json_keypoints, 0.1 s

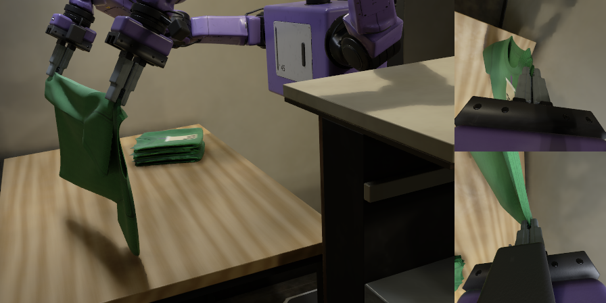R 709 -53 350, 54 10 -83, 82 17 55, 5. L 632 329 351, 54 11 -84, 82 17 55, 6. Base. Camera 755 1195 526, -32 -89 -32, -93 36 -8
{"right": {"points": [644.3, -64.9, 450.4, 699.0, -54.6, 343.3, 719.6, -50.5, 357.2]}, "left": {"points": [567.7, 315.9, 451.5, 642.9, 331.3, 358.3, 621.4, 326.9, 343.9]}, "base": [0.0, 0.0, 0.000]}

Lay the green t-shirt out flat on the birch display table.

{"right": {"points": [625.0, -70.2, 435.4, 675.5, -60.6, 326.2, 698.1, -56.0, 340.4]}, "left": {"points": [548.5, 312.0, 436.5, 620.9, 327.1, 341.1, 598.6, 322.5, 327.2]}, "base": [0.1, 0.0, 0.000]}
